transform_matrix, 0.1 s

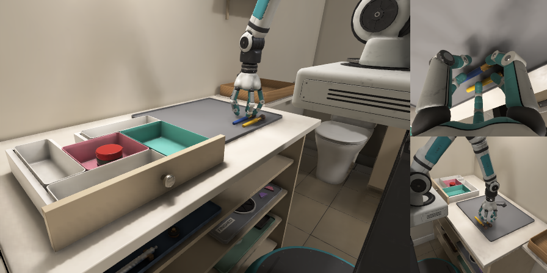R 456 -99 843, 0 0 -100, -100 4 0, 54, tips 0 -35 146, 33 -11 146, 21 28 146, -20 28 146, -33 -11 147. Base. Camera -16 703 1103, 59 -71 -38, -76 -65 4
matrix: -0.045 -0.999 -0.001 0.456 -0.999 0.045 -0.002 -0.099 0.002 0.000 -1.000 0.843; gripper: 0.054; thumb: 0.000 -0.035 0.146; index: 0.033 -0.011 0.146; middle: 0.021 0.028 0.146; ring: -0.020 0.028 0.146; little: -0.033 -0.011 0.147
base: 0.000 0.000 0.000

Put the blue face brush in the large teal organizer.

matrix: -0.046 -0.999 0.001 0.456 -0.999 0.046 -0.001 -0.099 0.001 -0.001 -1.000 0.829; middle: 0.020 0.028 0.146; ring: -0.021 0.029 0.146; little: -0.032 -0.010 0.147
